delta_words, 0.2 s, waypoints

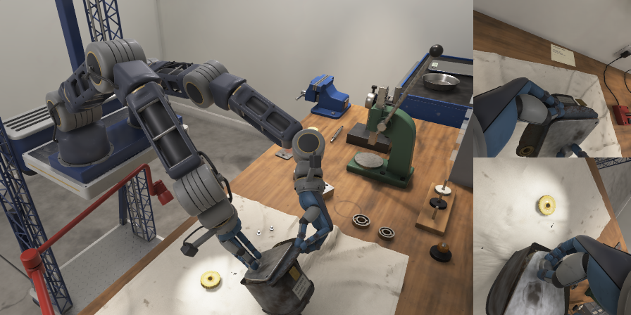R 23 595 530, 66 66 -36, -21 62 76, 18, tips 12 24 104, 16 54 106, 4 54 105, -10 48 102. L 125 545 530, -60 34 -73, -74 -58 34, 0, tips 13 -33 104, 18 -38 104, 1 -43 104, -10 -43 101. Camera 704, -1 54 84, 100 1 0

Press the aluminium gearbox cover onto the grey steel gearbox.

R right 1 down 1 near 1 tipaway 0 close 15t504527489i500482493m500491496r500501500 L left 5 down 14 away 1 tipaway 1 cw 1t507463476i497519489m503509495r501504498
